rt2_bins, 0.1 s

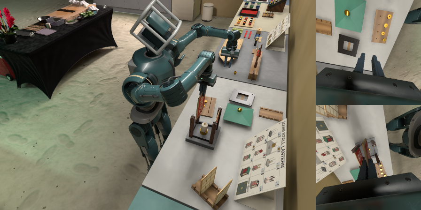R 337 -59 394, 1 -1 -100, -100 9 -1, 4. L 397 387 327, -1 0 -100, -100 1 1, 21. Base. Camera 502 -935 1086, -33 67 -66, 91 41 -4

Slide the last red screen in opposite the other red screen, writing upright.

0 120 142 129 128 128 133 255 128 128 128 128 128 128 207 128 128 128
